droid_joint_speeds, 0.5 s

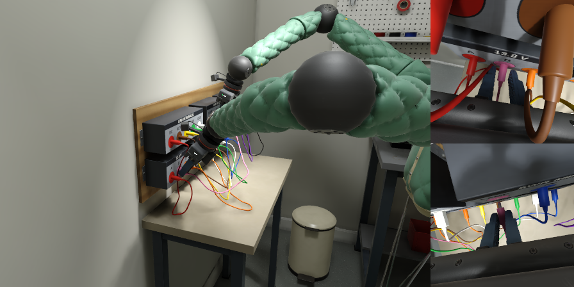R joints 127 20 -127 100 -80 57 72, 840 -1 1043, 37 1 -93, 0 -100 0, 12. L joints 113 50 -123 111 -119 55 73, 855 269 927, 59 0 -81, 0 -100 0, 23. Torso joints 583. Base. Camera 424 1116 1321, 34 -89 -30, -93 -36 1

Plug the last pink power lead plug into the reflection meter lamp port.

[-0.04, -0.01, 0.01, -0.09, 0.02, 0.01, -0.07, 1.00, 0.00, 0.00, 0.00, 0.00, 0.00, 0.00, 0.00, 0.79, 0.000, 0.000, 0.000, 0.000]
